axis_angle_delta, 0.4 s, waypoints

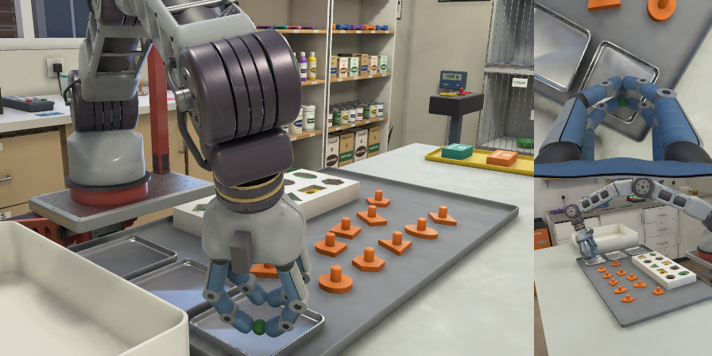R 941 -218 40, -17 30 -94, 87 48 0, 0, tips 18 -8 145, 18 7 145, -18 13 147, -18 -14 146. Base. Camera 1270 -583 318, -64 72 -27, 74 67 1

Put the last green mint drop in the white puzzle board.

position: -3.3 5.2 3.3; rotation: 0.80 -0.50 -0.34 0.2; thumb: 0.0 -0.1 0.1; index: 0.0 0.0 0.0; middle: 0.0 -0.4 -0.2; ring: 0.0 0.4 -0.2
base: 0.0 0.0 0.0
